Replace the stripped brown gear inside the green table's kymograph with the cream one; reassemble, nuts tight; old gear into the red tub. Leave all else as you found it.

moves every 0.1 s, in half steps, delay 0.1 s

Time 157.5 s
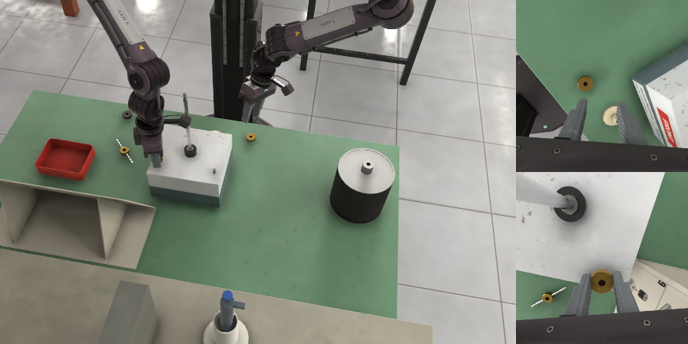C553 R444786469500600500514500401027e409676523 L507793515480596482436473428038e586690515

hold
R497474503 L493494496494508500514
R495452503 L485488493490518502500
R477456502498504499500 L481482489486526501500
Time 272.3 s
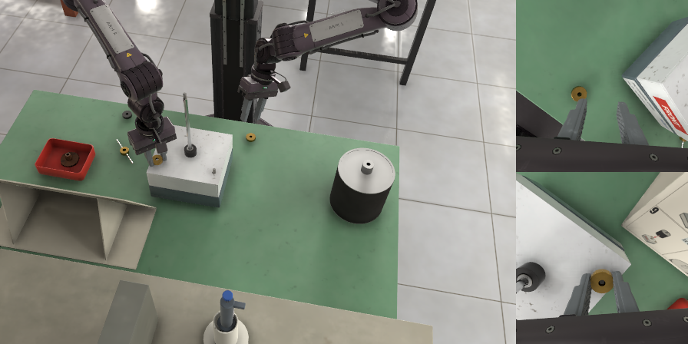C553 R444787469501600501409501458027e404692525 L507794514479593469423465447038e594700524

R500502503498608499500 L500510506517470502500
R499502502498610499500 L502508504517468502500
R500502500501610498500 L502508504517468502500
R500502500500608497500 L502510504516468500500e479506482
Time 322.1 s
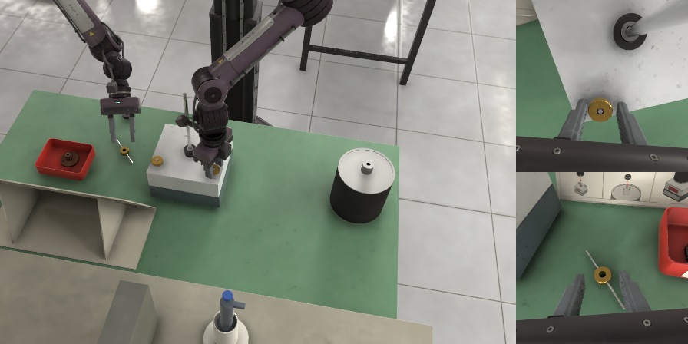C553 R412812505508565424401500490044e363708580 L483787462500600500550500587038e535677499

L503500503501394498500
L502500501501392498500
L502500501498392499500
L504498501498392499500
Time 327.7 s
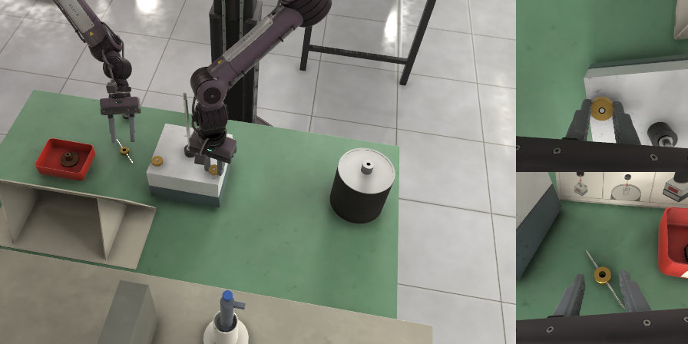C553 R412811505508565424401500490044e363707579 L483787462501600500411500545027e534677499

L500500503500608503500e498506499
L500500503500606503500e498504499
L502502504502606501500e493504499
L502500504502608501500e494506500
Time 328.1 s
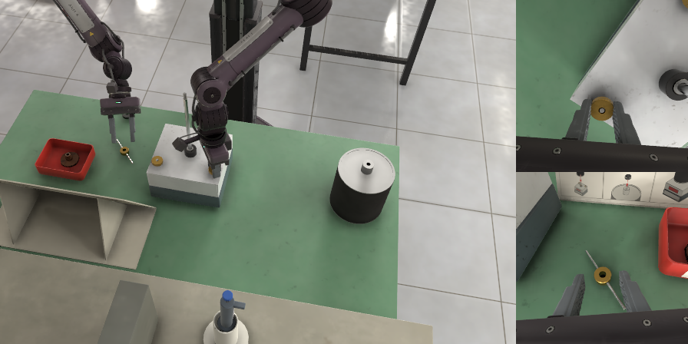C553 R412812505508565424401500489044e363708580 L483788462501600500473500596027e534677499

L502502504502608501500e496508499
L502500504502600501511e498510499
L502500504502560501500
L502500504502520501500
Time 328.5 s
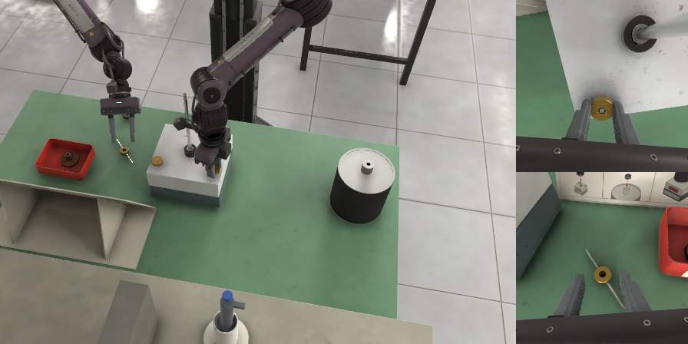C553 R412812505508565424401500490044e363708580 L483788461501600499546500589027e534678499

hold
hold
hold
hold
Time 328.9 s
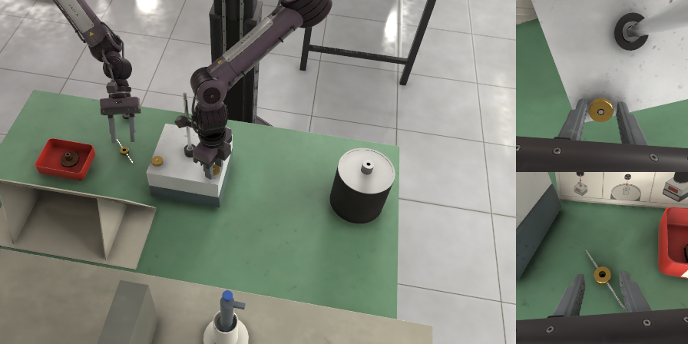C553 R412812505508565424401500490044e363708580 L483788462500600500550500587038e534678499

hold
L502498501500454500500
L502498501500408500500
L504500501500394500500
L504500501500392500500
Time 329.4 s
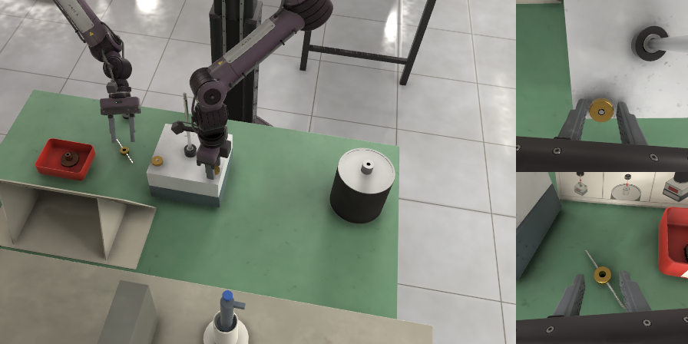C553 R412812505508565424401500490044e363708580 L483788462500600500517500599038e536681499

L503498503500392500500
L502498501500394500500
L502498501500394500500
L503498503501392498500
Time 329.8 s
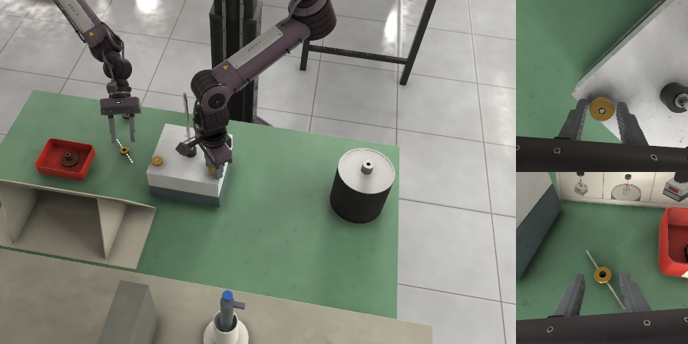C553 R412812505508565424401500490044e363708580 L483788462500600500438500579038e539687499

L503500503501392498500
L502500501500394500500
L502498501500394500500
L503498503500394500500
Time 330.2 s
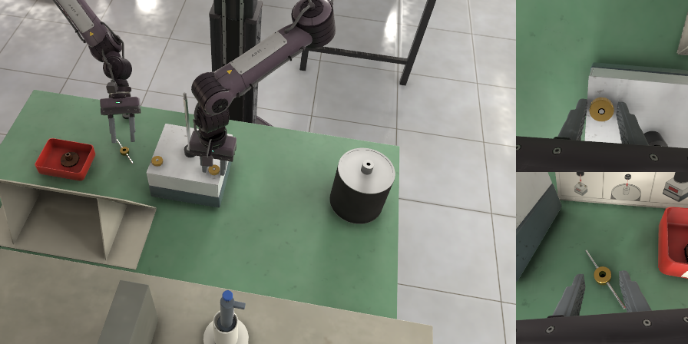C553 R412812505508565424401500490044e363708580 L483788462500600500400500497038e541694500

L503498503500392500500
L502498501500392500500
L502500501501394498500e492504503
L502500504501394498500e492494501
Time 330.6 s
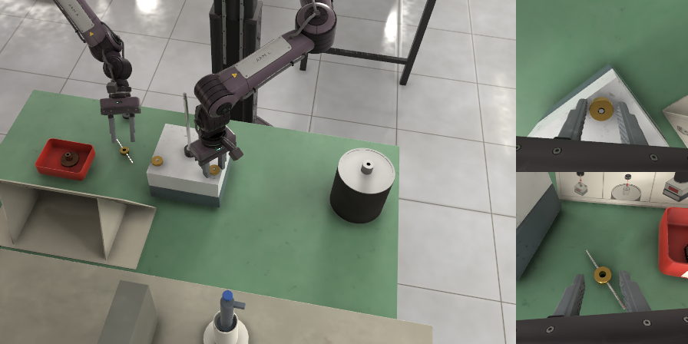C553 R412812505508565424401500490044e363708580 L483788462499600500428499431038e542698501

L502498501500392500500e493496499
L502498501502392501500
L503498503502394501500e497502500
L505500504501392498500e493494499
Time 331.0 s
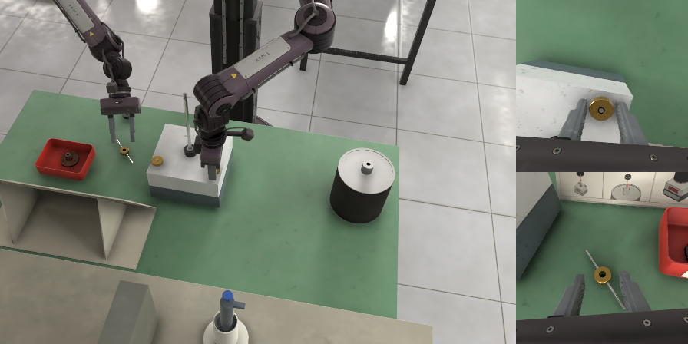C553 R412812505508565424401500490044e363708580 L483788462499600500502500400038e542698501

L502498501501392498500e490498499
L502498501500394500500e493500499
L502498501500394500500
L503498503502392501500e496496499
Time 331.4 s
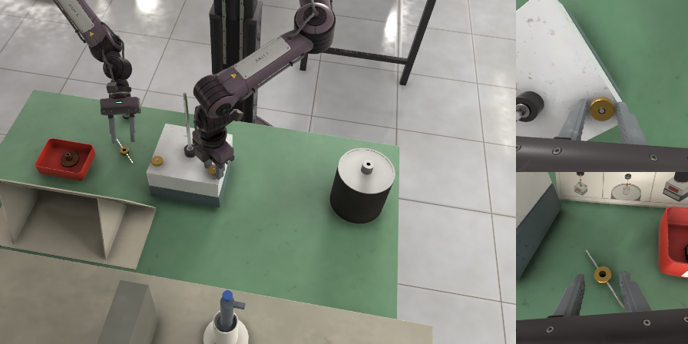C553 R412812505508565424401500490044e363708580 L483788461500600500581500442038e542698501

L505500504502392501500
L503496500500402500500
L503498503501440498500
L502500504500480500500
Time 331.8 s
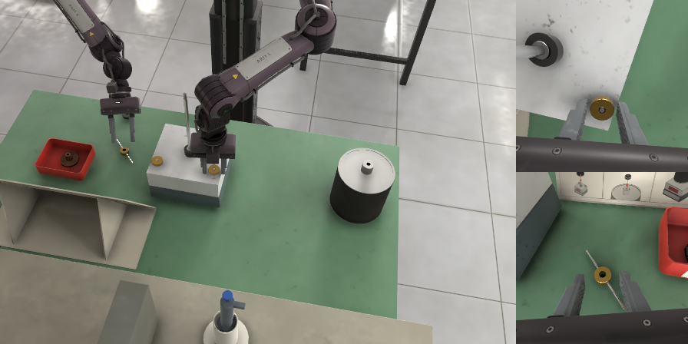C553 R412812505508565424401500490044e363708580 L483788461500600500600501508038e542699501

hold
L503498503500500500478
hold
hold
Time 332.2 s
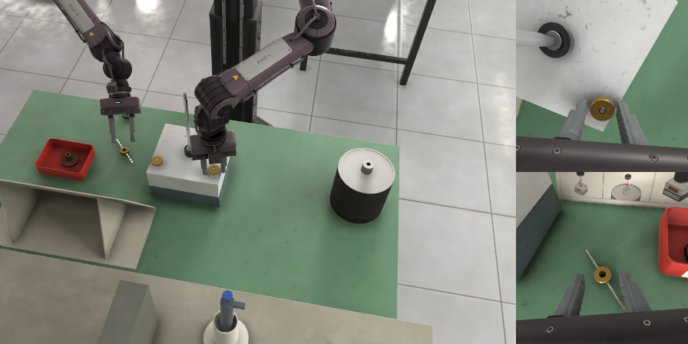C553 R412812505508565424401500490044e363708580 L483788462500600500598500518038e542700502

hold
hold
hold
L502498501500508500500
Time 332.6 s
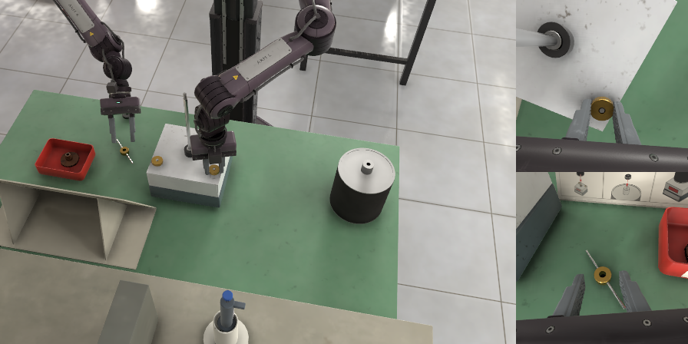C553 R412812505508565424401500490044e363708580 L483788462500600500598500518027e542700502

L502498501500546500500
L502500501499586502500
L502500501499604502500e492478493
L503500503499608502500
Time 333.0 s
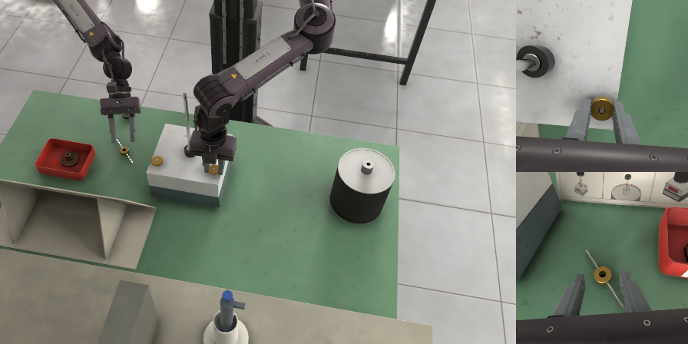C553 R412811505508565424401500490044e363708580 L483788462500600500596500473027e541698501

L503500503499608502500
L503500503499608502500
L503500503499608502500e490474494
L503500503499608502500
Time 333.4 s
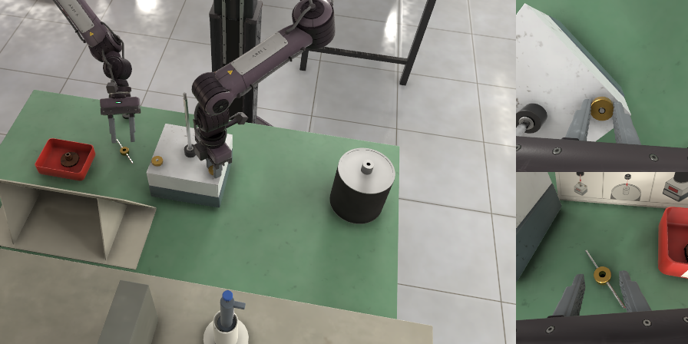C553 R412812505508565424401500490044e363708580 L483788462500600500544500410027e541693500

L503500503499606502500
L503500503499606502500
L503500503499608502500
L503500503499608502500e484474497
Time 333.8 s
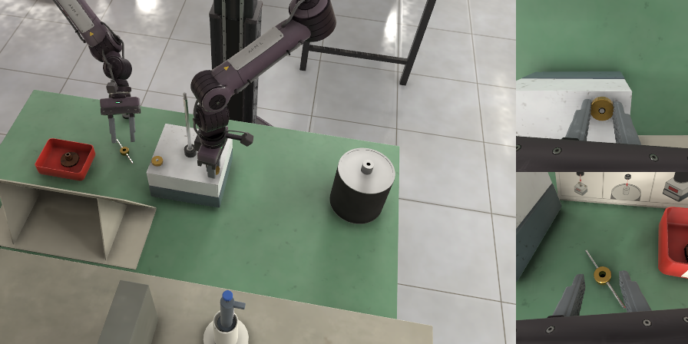C553 R412812505508565424401500490044e363708580 L483788462500600500464500407027e539688499

L503500503499608502500
L503500503499606502500
L503500503499606502500e480472499
L503500503499608502500e483480498
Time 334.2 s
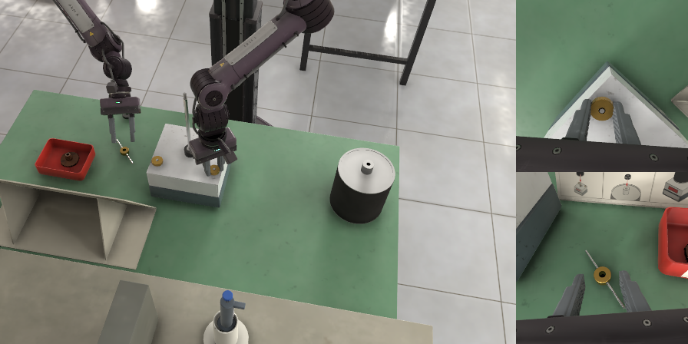C553 R412812505508565424401500490044e363708580 L483788462500600501407500464027e536681499

L503500503499608502500e490492499
L503500503497608503500e499498502
L503500503497606503500e501500498
L503500503500606503500e498506499
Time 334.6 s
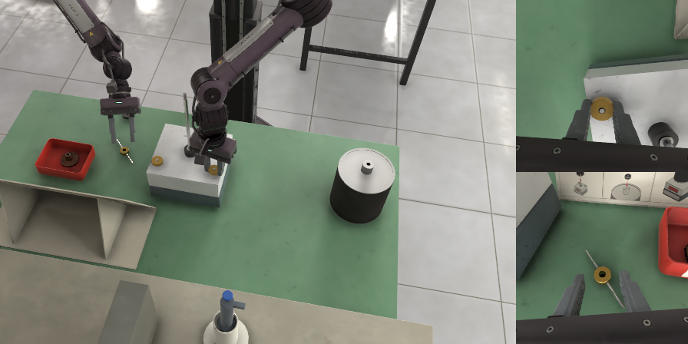C553 R412812505508565424401500490044e363708580 L483788462500600500411500545027e535678499

L503500503500608503500e500508500
L503500503500608503500e496502502
L503502503500606500500e490502499
L503502503500606500500e492506501
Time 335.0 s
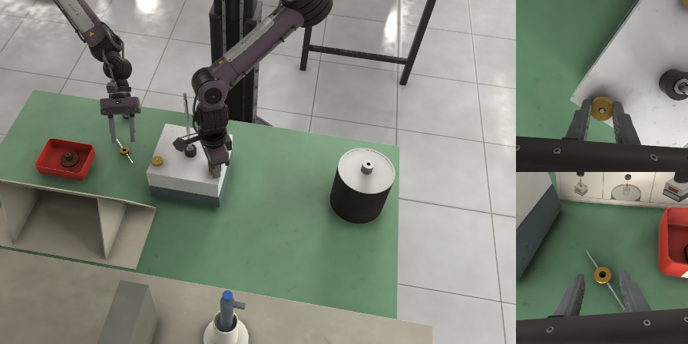C553 R412811505508565424401500490044e363708580 L483788462500600500473500596027e535677499

L503502503500608500500e496508499
L503502503499600502511
L503502503502562501500
L503500503500522500500
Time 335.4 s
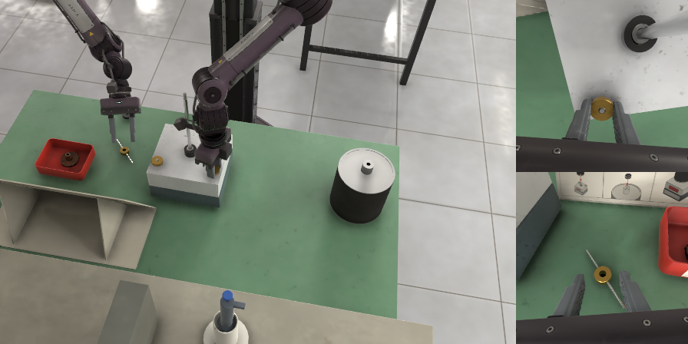C553 R412812505508565424401500490044e362708580 L483788461500600500546500589027e534677499

hold
hold
hold
L500498503
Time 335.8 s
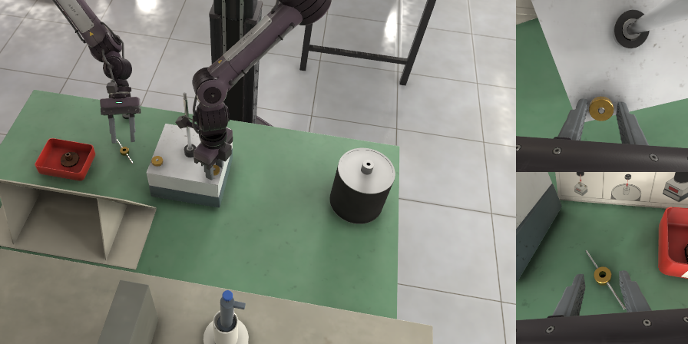C553 R412812505508565424401500490044e362708580 L483788462500600500550500586038e534676499

hold
hold
hold
L502498501500452500500e510530498
L502498501500406500500
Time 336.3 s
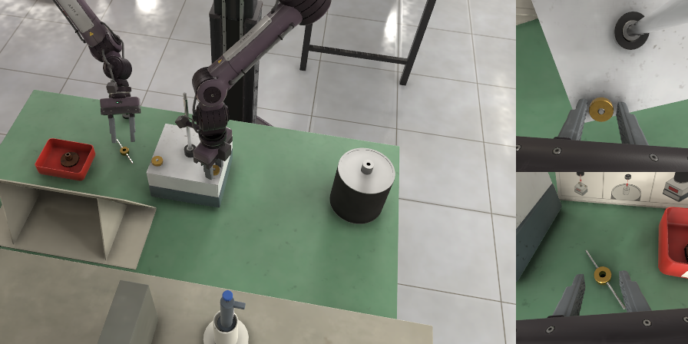C553 R412812505508565424401500490044e362708580 L483788462500600500550500586038e534676499

L504500501500394500500
L504498501500394500500
L503498503500392500500
L502498501500392500500e502522501
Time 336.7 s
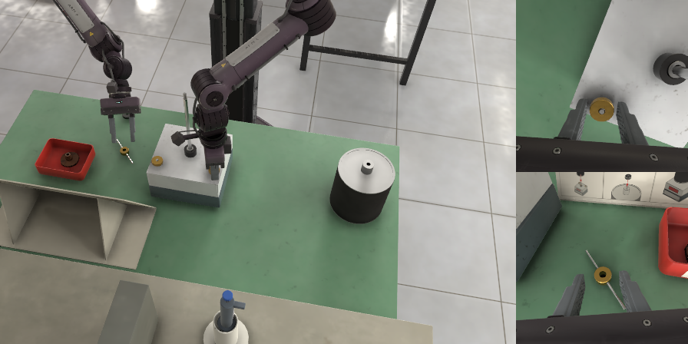C553 R412811505508565424401500490044e362708581 L483788462500600500466500594038e539685499

L502500501501394498500
L502500501501394498500
L502498501500392500500
L503498503500392500500
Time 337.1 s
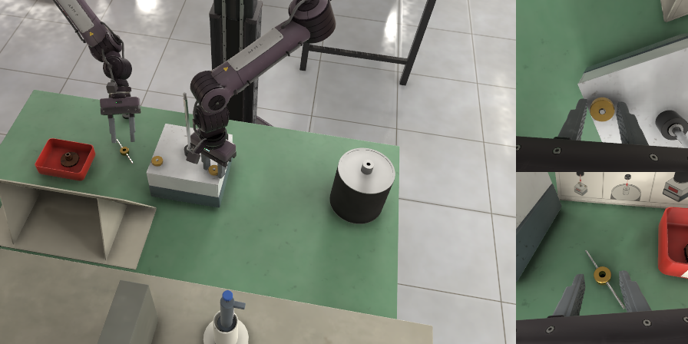C553 R412812505508565424401500490044e362708580 L483788462500600500412500547038e539689499

L503500503500394500500
L502498501500394500500
L502498501501392498500
L503500503501392498500
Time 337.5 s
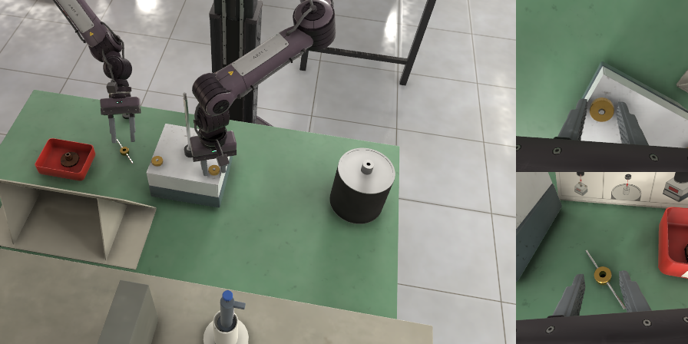C553 R412812505508565424401500490044e362708580 L483788461500600500406500467038e541695500

L502500504500394500500e496512502
L503498503500394500500e496496499
L502498501500392500500
L500498503500392500500e493500499
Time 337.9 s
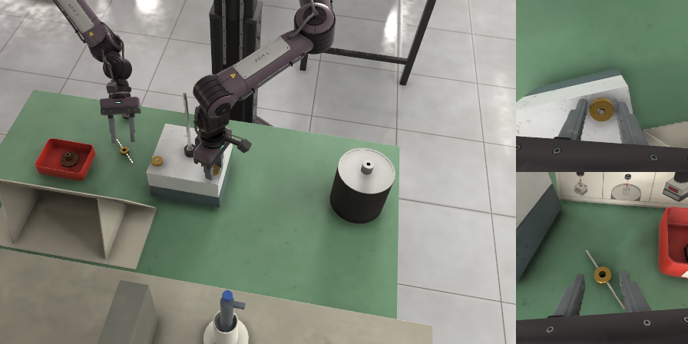C553 R412812505508565424401500490044e362708580 L483788462500600500461500408038e542697501

L503500503501392498500e494494500
L502496501500394500500e493498499
L503498503502394501500e497502500
L503498503502392501500e497502500
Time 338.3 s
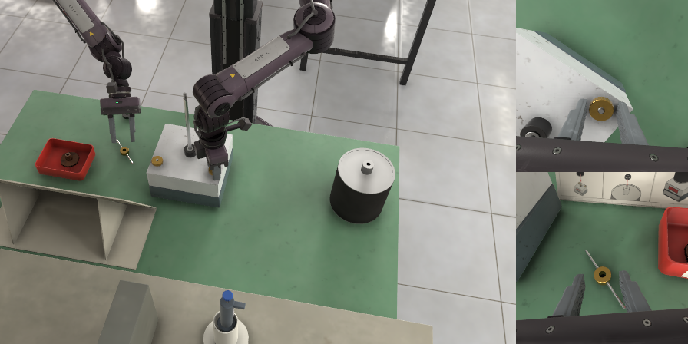C553 R412811505508565424401500490044e362708580 L483788462500600500551500414038e542697501

L503498503501392498500e492502501
L503498503501394498500e492502501
L502500501500392500500
L502500501500400500500
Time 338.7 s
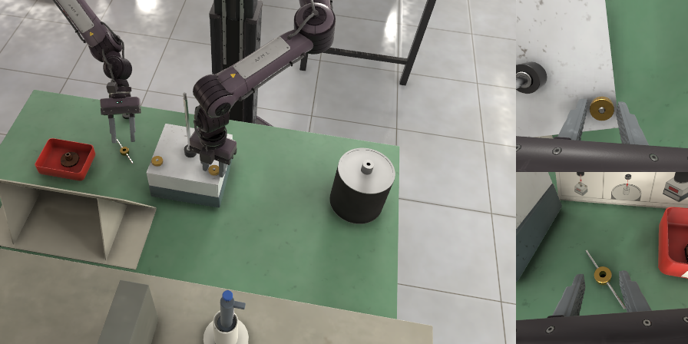C553 R412812505508565424401500490044e362708580 L483788462500600500595500470038e541698501

L503500503500440500500
L503498503500480500500
hold
L503498503500500500478
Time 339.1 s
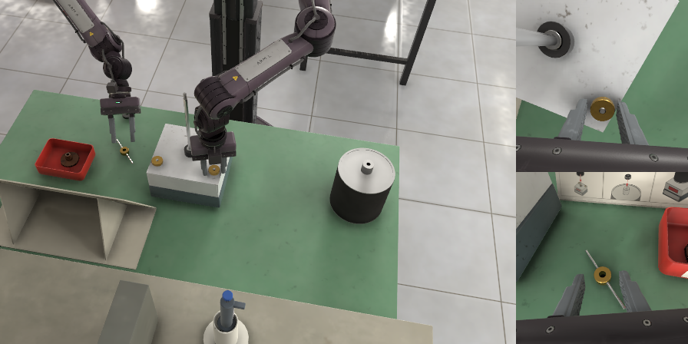C553 R412812505508565424401500490044e362708580 L483788462500600500598500518038e542701501

hold
hold
L502498501
hold
hold
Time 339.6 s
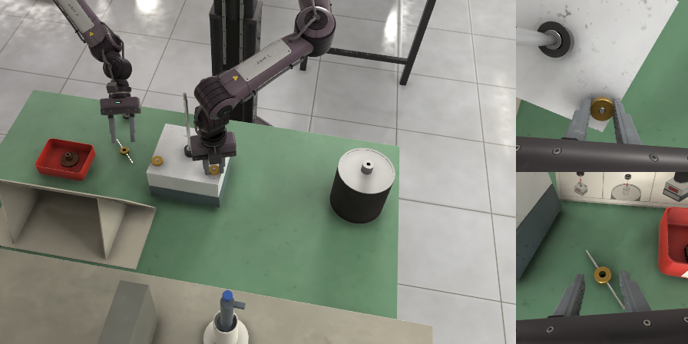C553 R412812505508565424401500490044e362708580 L483788462500600500598500518027e542701501

hold
hold
L502498501499546502500
L502498501499590502500e495478493
L502498501499602502500
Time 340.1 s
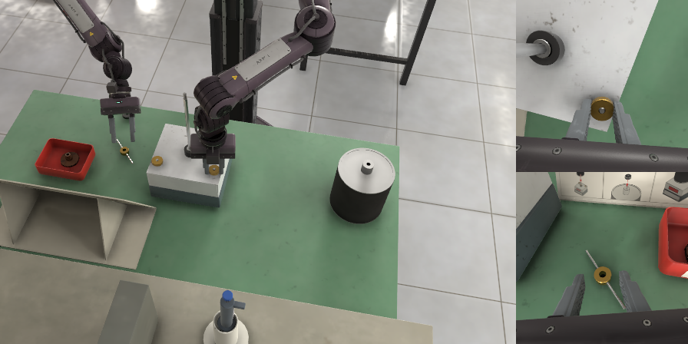C553 R412812505508565424401500490044e362708580 L483788462500600500600500494027e541700501

L503498503499604502500
L503498503499604502500
L503498503499602502500
L503500503499604502500e493474496
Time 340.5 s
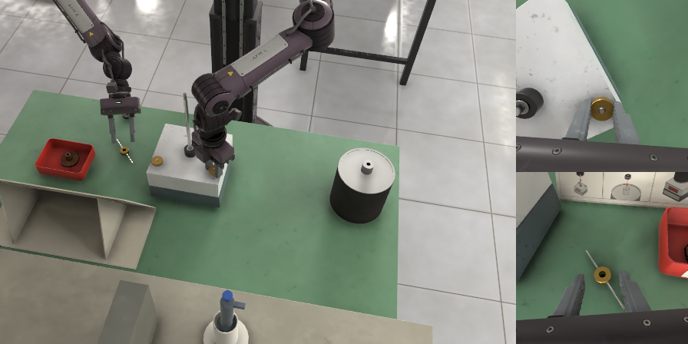C553 R412812505508565424401500490044e362708580 L483788462500600500557500418027e541694500

L503500503499604502500
L503500503500604500500
L503500503500604500500
L503500503500604500500
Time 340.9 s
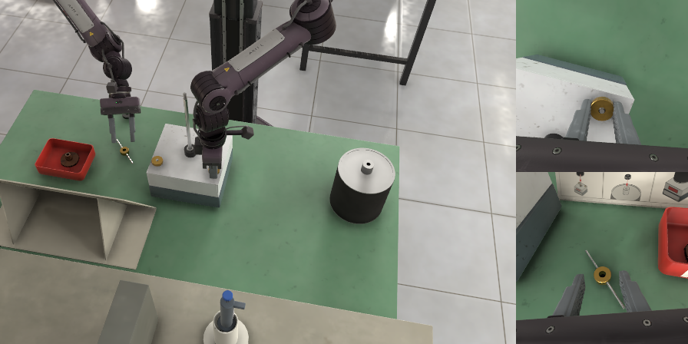C553 R412812505508565424401500490044e362708580 L483788462500600500480500402027e539688499

L503500503499604502500e487474497
L503500503499604502500
L503500503499602502500
L503500503499602502500
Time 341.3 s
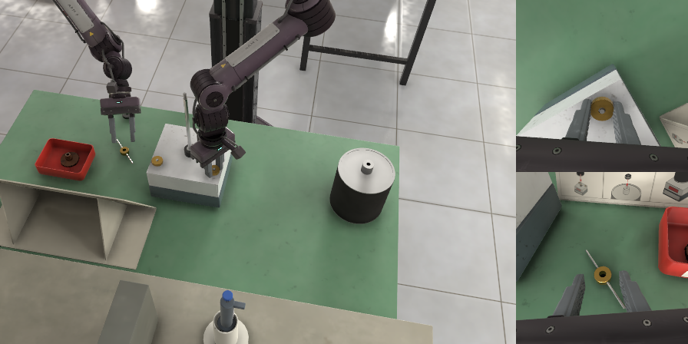C553 R412812505508565424401500490044e362708580 L483788462500600500421500438027e538684499

L503500503499604502500e480470499
L504500501499604502500e486480498
L503500503499604502500e493498502
L503500503499604502500e498504499
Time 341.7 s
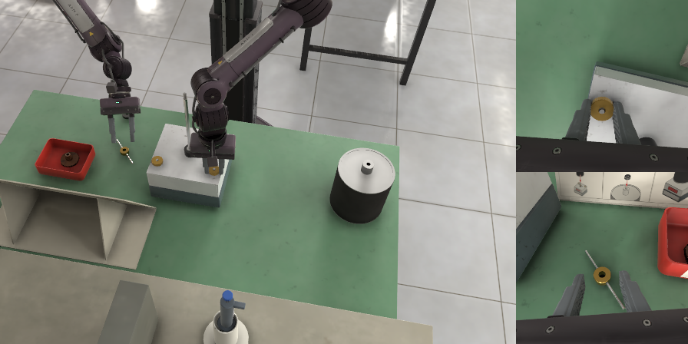C553 R412812505508565424401500490044e362708580 L483788462500600500401500513027e535678499

L503500503500606503500e498504499
L503500503500608503500e495504503
L502500501499608502500e496504499
L502500501499608502500e496506499
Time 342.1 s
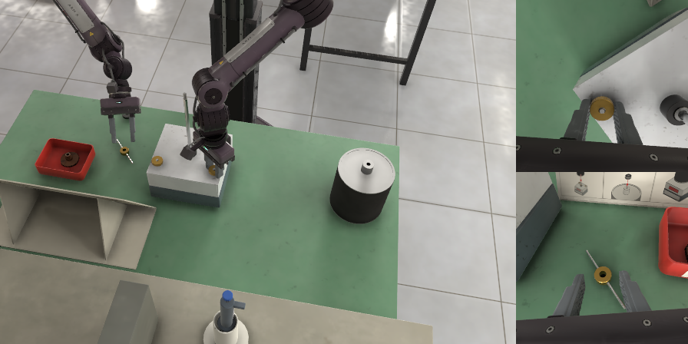C553 R412812505508565424401500489044e362708580 L483788462500600500440500580029e535678499

L502500501500608500500e491504498
L503500503500606500500e490504502
L503498503499600502500e499504502
L500498503500562503500
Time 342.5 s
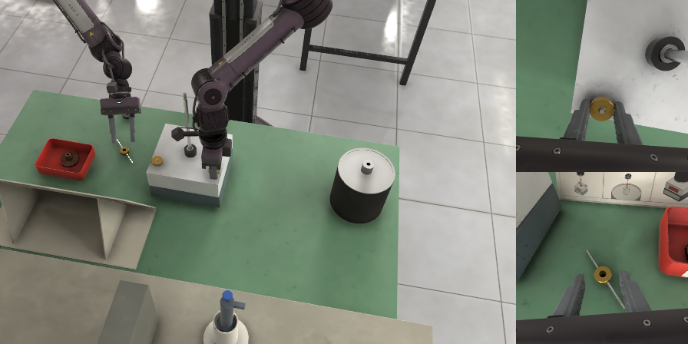C553 R412812505508565424401500490044e362708580 L483788461500600500516500599029e535679499

L502498504500522500500
hold
hold
L502498504500520500500
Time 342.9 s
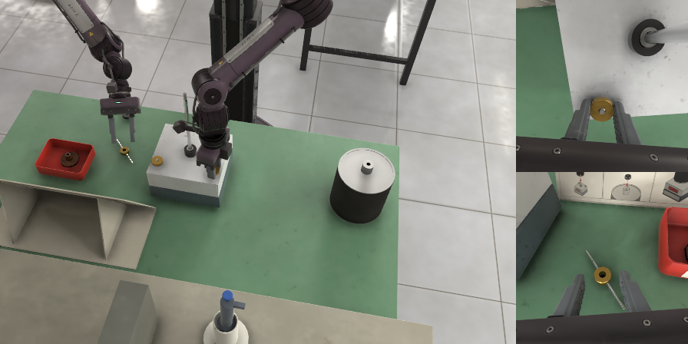C553 R412812505508565424401500490044e362709581 L483789461500600500534500594028e535678499

L502498504500536500500
L503498503502524501500
hold
L503498503500502500500
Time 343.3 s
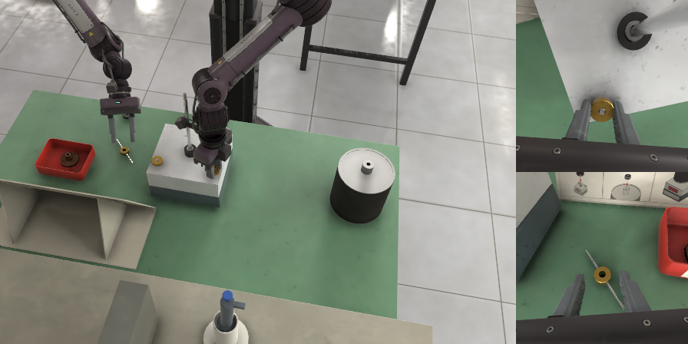C553 R412812505508565424401500490044e362709581 L483788462500600500549500587027e534677499

hold
R503500500
R504510490
R506520478497500500500
R507520477
R504516483
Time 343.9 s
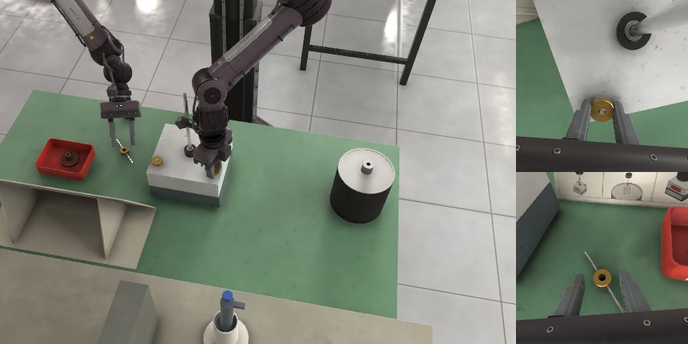C553 R412814502508564424401500489044e364711578 L483788462500600500549500587027e534677499

hold
hold
R502498501
R502498501500500500460 L503498503500500500511
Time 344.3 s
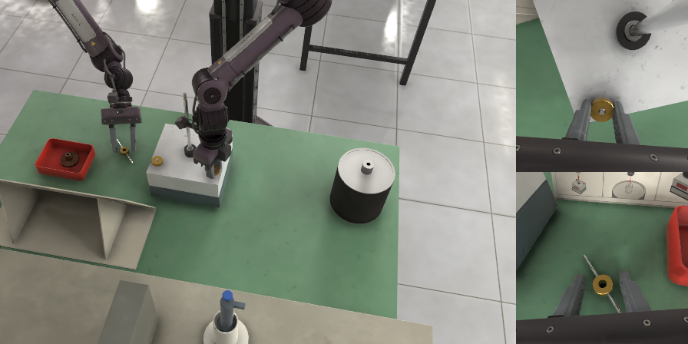C553 R413816500508564423401500490044e365713577 L483788462500600500550500587027e534677499

R502498501500500500460
R503498503500500500460
hold
R502498501500500500466
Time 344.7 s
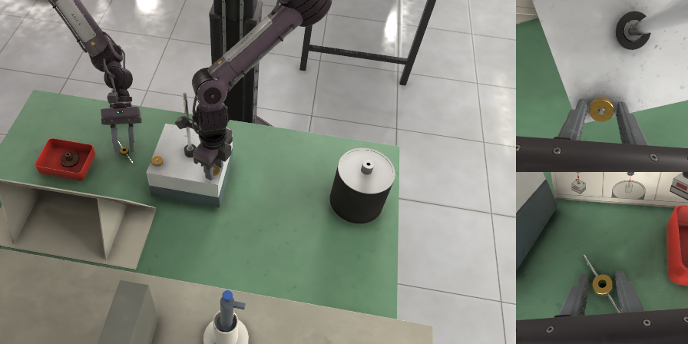C553 R413816500508564423401500490027e365713577 L483788462500600500550500587038e534677499

hold
hold
hold
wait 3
R504474501 L503472503
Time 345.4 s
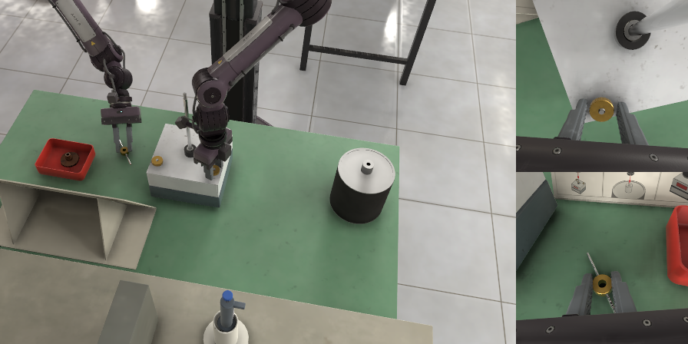C553 R413816500508564424401501490023e365713577 L483788462500600500550500587038e534677499

R506446500 L503444503
R514422493499494502500 L503424503
R527410487499488502500e478448516 L505418504500498500512
R540406479500482500500e482448508 L519426503494488500500e533464505
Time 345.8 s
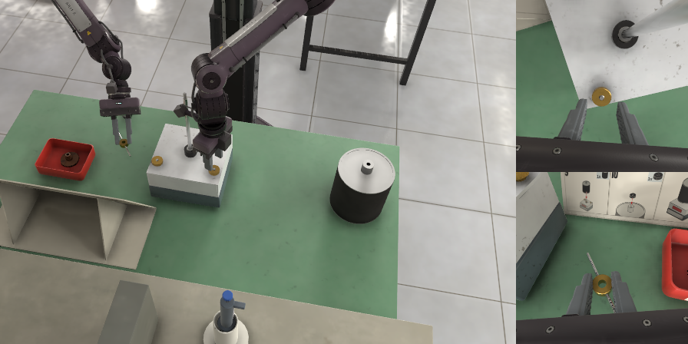C553 R415803499510564424401500487023e361707580 L483776462500600500549500587038e537670499

R546408474500480500500 L534442506490476499500
R549406474500478500500 L550468506489468501500
R549404474500478500500 L556490506487466502500
R548406475500478500500 L559500509486466504500
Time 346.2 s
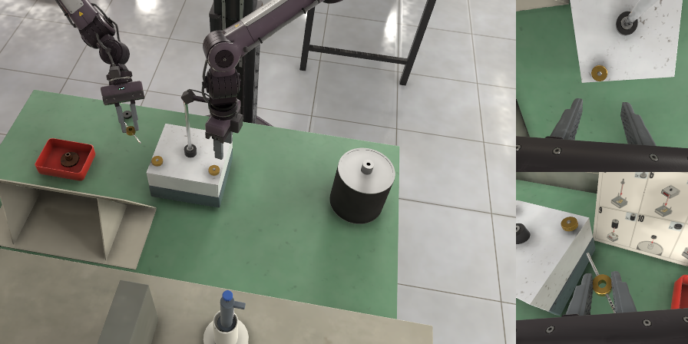C553 R424783493522564426404500471023e358696583 L491765462500600492531508595050e548663501

R548406475500478500500 L560500507486466504500
R546406474500478500500 L560502507486466504500
R546406474500478500500 L562502508485468505500
R548406475500478500500e505472467 L562502508486468507500
